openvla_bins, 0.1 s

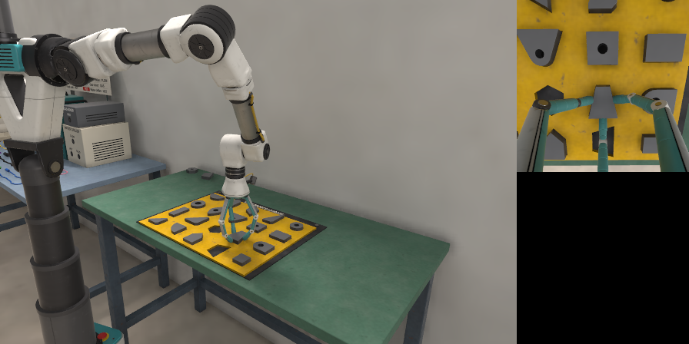R -70 206 1150, 0 95 31, 34 29 -90, 37, tips 0 -25 198, 22 12 198, -21 12 198. Base. Camera 572, 0 -95 -31

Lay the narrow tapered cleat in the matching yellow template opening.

128 127 128 128 128 128 34 128 114 132 145 140 136 111 138 136 128 128 128
